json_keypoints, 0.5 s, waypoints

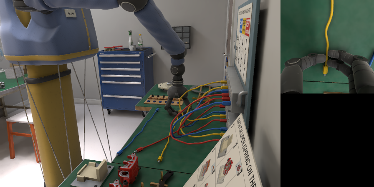R 702 100 2, -1 4 -100, -99 -16 0, 2, tips 0 -14 158, 15 11 160, -15 10 160. Base. Camera 1048 -1067 499, -42 86 -29, 90 43 -5
{"arm": {"points": [702.9, 95.5, 122.1, 712.7, 101.4, 2.1, 691.0, 98.0, 2.2], "thumb": [0.0, -14.3, 158.5], "index": [15.2, 10.5, 159.8], "middle": [-15.2, 9.8, 160.5]}, "base": [0.0, 0.0, 0.000]}

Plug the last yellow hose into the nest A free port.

{"arm": {"points": [704.9, 95.0, 144.4, 713.9, 101.3, 24.4, 694.0, 98.2, 24.5], "thumb": [0.0, -14.1, 158.5], "index": [15.2, 6.5, 160.0], "middle": [-15.2, 9.6, 159.8]}, "base": [0.3, 0.2, 0.000]}
